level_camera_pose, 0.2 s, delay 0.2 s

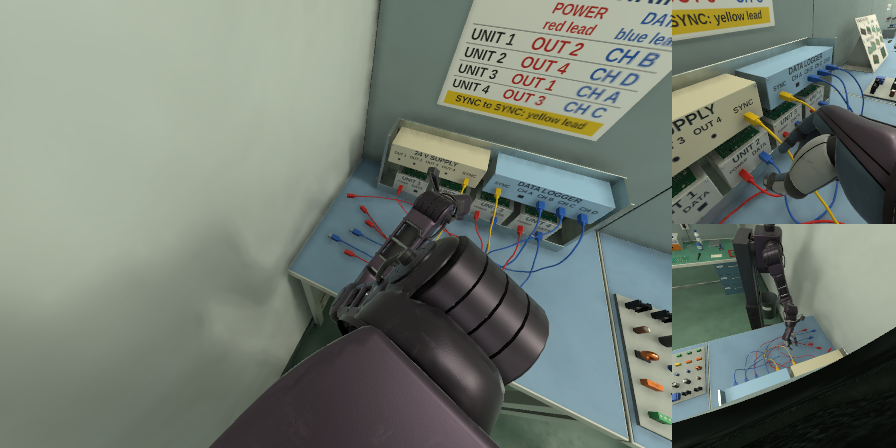R 309 490 426, 7 70 71, 100 -1 -9, 15, tips 13 20 104, 13 59 105, 5 36 62, -8 34 55, -18 33 50. Base. Head -45 55. Camera 1526, 0 82 57, 100 0 0
R577623356507570571600499491015t500500500i500500500m500500500r500500500l500500500 B500500500 E500500

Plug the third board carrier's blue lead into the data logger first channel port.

R566627352486572568598499521015l500500499
